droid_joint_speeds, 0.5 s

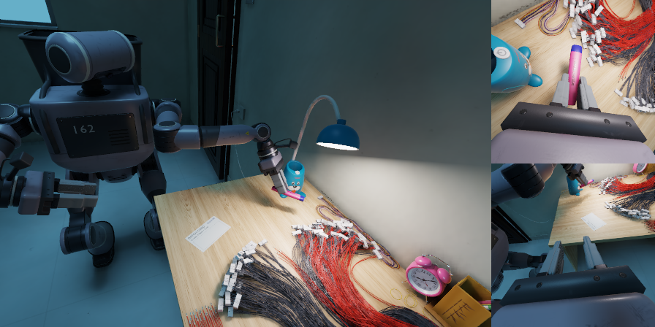R joints 61 20 -33 88 -77 82 -40, 474 -19 180, -10 91 -40, 99 10 -3, 39. L joints 95 -15 88 95 113 71 -40, 516 533 90, 51 28 -81, 65 -74 15, 20. Torso joints 57. Camera 1026 92 588, -74 41 -53, 43 90 10

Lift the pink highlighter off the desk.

[0.00, 0.00, 0.00, 0.00, 0.00, 0.00, 0.00, 0.58, 0.19, 0.19, 0.15, 0.06, 0.20, 0.74, -1.20, 1.00, -0.001]
